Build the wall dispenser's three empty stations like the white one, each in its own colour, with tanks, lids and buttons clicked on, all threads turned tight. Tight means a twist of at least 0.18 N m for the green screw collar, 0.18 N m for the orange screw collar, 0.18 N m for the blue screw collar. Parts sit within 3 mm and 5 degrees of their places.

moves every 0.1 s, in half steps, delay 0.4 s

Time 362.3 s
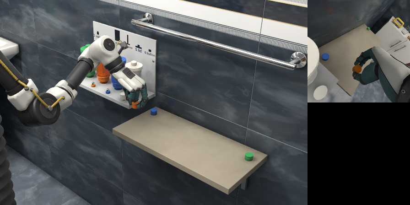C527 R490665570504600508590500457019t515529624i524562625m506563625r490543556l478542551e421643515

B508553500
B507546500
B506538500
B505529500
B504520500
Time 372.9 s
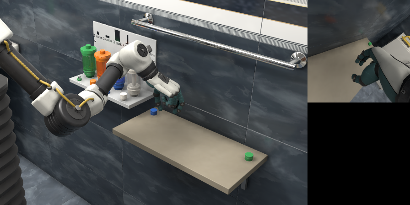C527 R520661552502600508598499481034t515522624i524572625m507572625r490540566l479539559e448632489

B494463500
B495466500
B495469500
B495472500
B496475500
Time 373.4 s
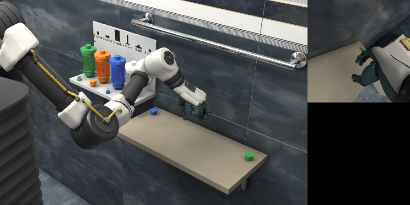C527 R540661538502600508598499481034t515522624i524572625m507572625r490540566l479539559e468632475

B497479500
B497483500
B498488500
B499493500
B499497500
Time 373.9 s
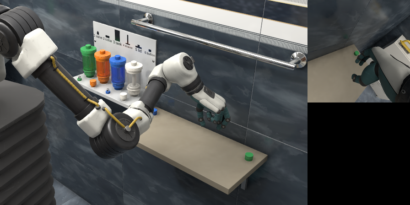C527 R553661529502600508598499481034t515522624i524572625m507572625r490540566l479539559e482632465

hold
hold
hold
hold
R520506497500494500500
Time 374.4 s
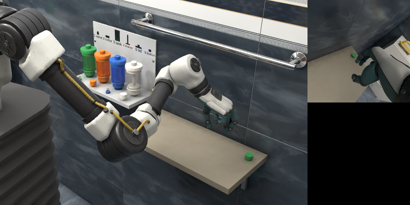C527 R556661526502600508598499481034t515522624i524572625m507572625r490540566l479539559e487632462

R541516494500488500500
R564526491500482500500
R575534490500478500500
R583536489503476500500
R580536489503476500500
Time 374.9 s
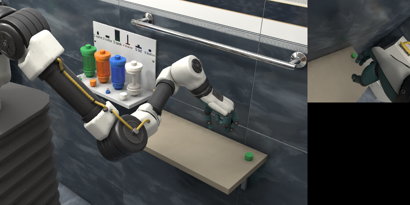C527 R559662526502600508599499483034t515522624i524572625m507572625r490540566l479539559e487632461

R567528492502480499500
R551520494500486497500
R526508498500492497500
hold
R497496500
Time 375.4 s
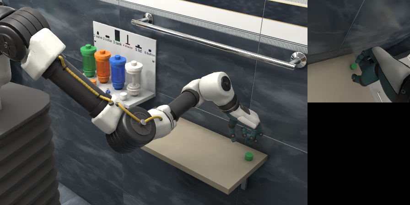C527 R578671524499600509600501502034t515522624i524572625m507572625r490540566l479539559e492627464

R496496498500500500500
hold
hold
R497514500
R497530500
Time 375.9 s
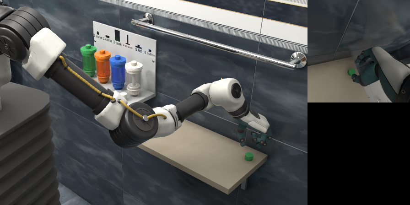C527 R583673523500600509600500507034t515522624i524572625m507572625r490540566l479539559e493626468

R496544501
R497542500
R496534501
R497518500
R497506500
hold
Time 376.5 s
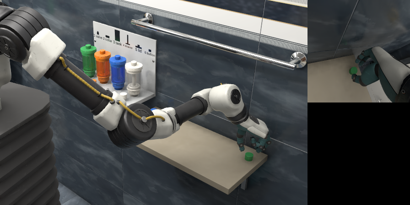C527 R583679523499600509600500507034t515522624i524572625m507572625r490540566l479539559e492628470

hold
Rt500505500i500494500m500495500
Ri500490500
R497496500i500495500m500495500
Rt500504500i500495500m500495500
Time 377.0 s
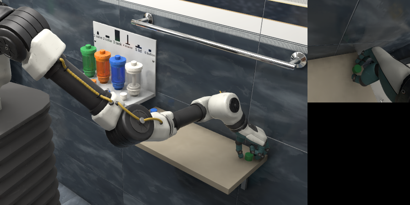C527 R583684523499600509600500507034t515522624i524572625m507572625r490540566l479539559e491630472

Rt500504500m500495500
hold
Rt500503499m500499499
Rt500508498i499497499m500498499r500501498l500501498
Rt501513496i499494498m499495497r500500497l500500497
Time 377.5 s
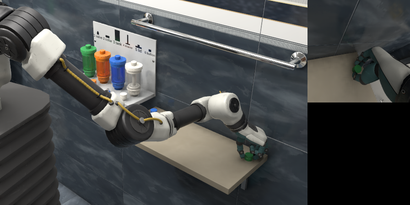C527 R583684523499600509600500507022t515527624i524564626m507565625r490540566l479539559e491630472

Rt501512497l501500497
Rt501512497i499493498m499493498r500500497l501500497
Rr500500497
Rm500494498l500500498
Rr500500497l500500498
hold
Rr500501497l500501498
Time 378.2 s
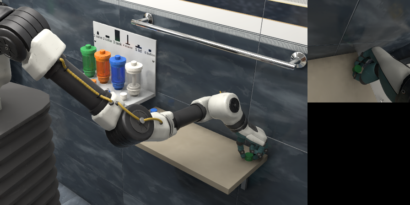C527 R583684523499600509600500507019t515529624i524562625m506564625r490540563l479539556e491630472

hold
hold
R496496498r499501499l500501499
hold
hold
Rr500501499l500501499
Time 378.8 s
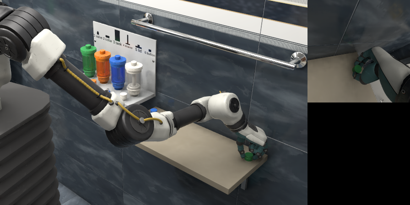C527 R583684523499600509600500507018t515529624i524562625m506563625r490541558l479540552e491630472

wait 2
R486476501500504500500
R468458504500508500500
R440446508500514500500
R416446512500518500500
R400448514500522500500
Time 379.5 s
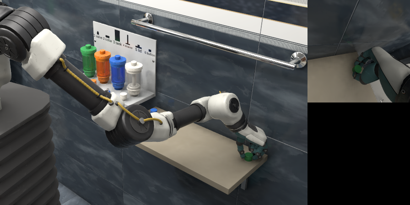C527 R583684523499600509600500507018t515529624i524562625m506563625r490542556l478542551e491630472

R394450516500522500500
R392452517498524501500
R393454519500524503500t500513496r500501499
R392454520500524503500
R395456518498524501500
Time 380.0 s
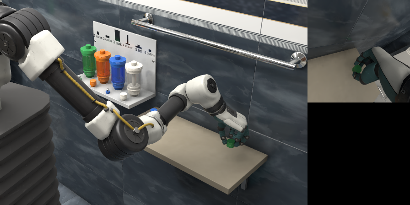C527 R568673525501600509600499495018t515529624i524562625m506563625r490542556l478542551e487632462

R413460514498520501500
R431468512501516502500
R462482506
hold
R497496502498500501500
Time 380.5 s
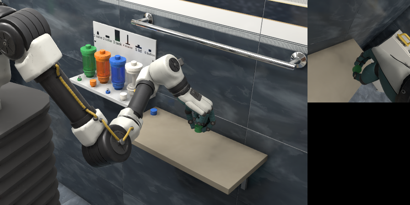C527 R542663529503600508597499475018t515529624i524562625m506564625r490543556l478542551e477641465

hold
hold
hold
hold
hold
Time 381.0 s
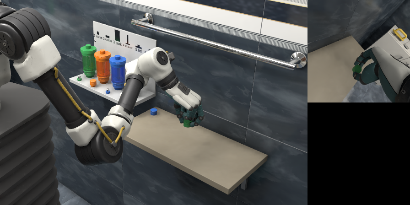C527 R533659531503600508595500468018t515529624i524562625m506564625r490543556l478542551e471644471

R498498501
hold
R498498501
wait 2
B500503502
B501512507
B502524514
B502536521
B502547527
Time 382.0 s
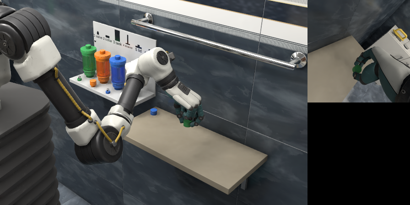C527 R533659531502600508595500468018t515529624i524562625m506564625r490543556l478542551e471645472

B503556532
B503560535
B503563537
B502562537
B502560535
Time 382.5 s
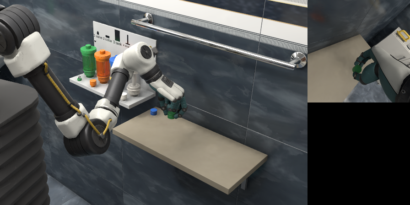C527 R521659544502600508596501473018t515529624i524562625m506564625r490543556l478542551e458645485

B502553531
B502547528
B502536522
B502524514
B501512507
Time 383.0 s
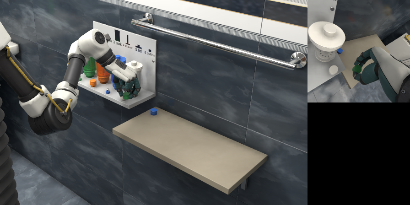C527 R482659576501600508599500486018t515529624i524562625m506564625r490543556l478542551e429645508

hold
hold
hold
hold
hold
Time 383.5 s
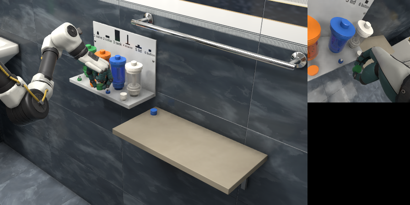C527 R456659594501600508600500494018t515529624i524562625m506564625r490543556l478542551e413644519

Rt501512497i499493498
hold
hold
R485498519500506500500
R470498543500512500500
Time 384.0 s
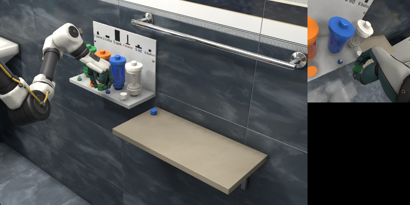C527 R457659593500600509600500494018t515529624i524562625m506564625r490543556l478542551e412645520

R453500567499518498500
R445500580499520498500
R440500586499522498500
R440500586500524497500
R441500583500524497500
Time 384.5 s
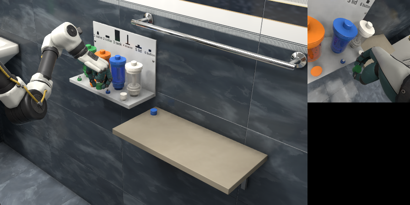C527 R454659597500600509600501490018t515529624i524561625m506563625r490543556l478542551e407646526

R442500582499522498500
R442502582500522500500
R446504577500520500500
R459510559502516499500
R474512538502510499500
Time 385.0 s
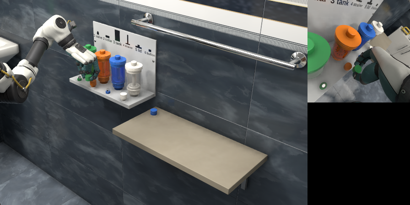C527 R441660617503600507596499471018t515529624i524561625m506563625r490543556l478542551e387642552

R487508515500506500500
hold
R497496500
hold
hold
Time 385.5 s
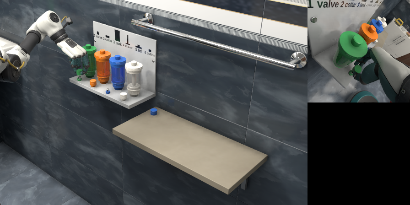C527 R430662634505600506591498458018t515529624i524561625m506563625r490543556l478542551e379632568

R496506498
R496514498
R496520498
R497518500
R499510498
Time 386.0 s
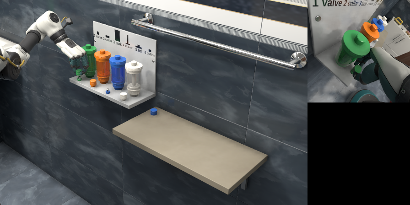C527 R429663635505600506590498456018t515529624i524561625m506563625r490543556l478542551e378631569

R499502498
hold
hold
Rt501506499i499497499m500497499
Rt501500500i500499500m500499500
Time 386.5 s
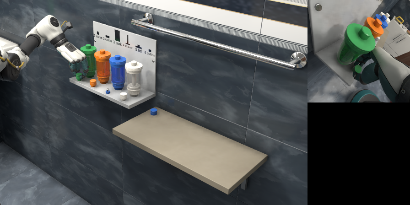C527 R429667635505600506590498456018t515529624i524561625m506563625r490543556l478542551e378631568

Rt500498500i500502500m500502500
Rt500496500i500504500m500504500
Rt500494500i500508500m500507500r500499502l500499501
Ri500508500r500498506l501497503
Rt500498500i500505500m500503500r500499504l500499504
Rr500497504l500499503
Rr500499505l500500506
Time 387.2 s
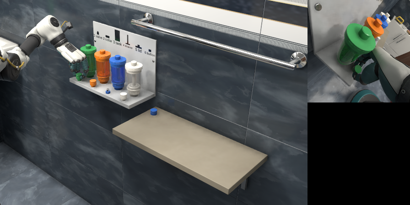C527 R429667635505600506590498456023t515527624i524564625m506565625r490543556l478542551e378631568

hold
hold
Rr500500502
R499484498r500500501
R500466497
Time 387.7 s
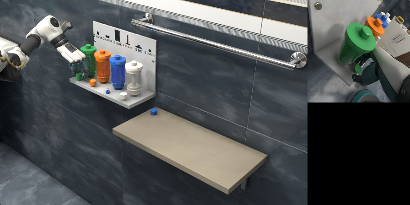C527 R429668635505600506590498456033t515523624i524571625m506571625r490539562l478540555e378631568

R511462491
R527476482
R530494480
R517504487
R504510495
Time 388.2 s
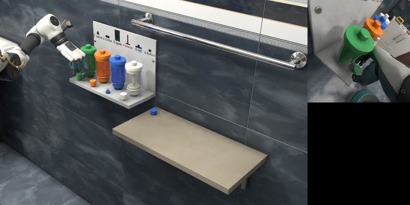C527 R429666635505600506590498456033t515523624i524571625m506571625r490540566l478540559e378631568

R497514500
R497522500
R497530500
R498532497t501500501
Rt502499501
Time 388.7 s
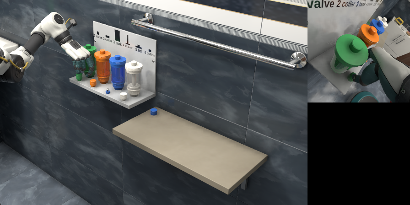C527 R434663632505600506590498456033t515523624i524571625m506571625r490540566l478540559e382632567

hold
Rt502498501
Rt503497502
hold
R499532496
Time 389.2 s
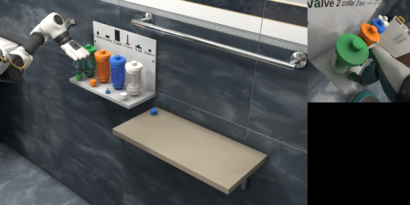C527 R434664633504600508590500456031t514525623i524571625m506571625r490540566l478540559e382632567

R499534498t503496502
hold
Rt504496501
hold
Rt505496501
R498534497t505496502
hold
Rt505495502
R498520497t505495502
R497496500t506495501
